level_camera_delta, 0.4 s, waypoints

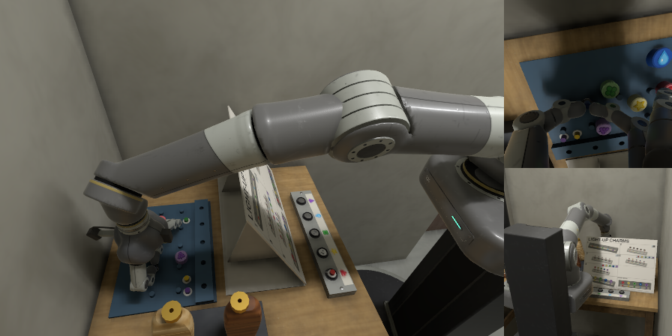R -211 607 348, 1 100 5, 4 -5 100, 5, tips 0 -16 158, 30 118 163, 0 12 160, -30 121 159. Base. Camera 1451, 3 64 77, 100 -4 0

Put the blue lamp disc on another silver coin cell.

R500477500500500500495t500504498i500492506m500494497r500487509 B500500500
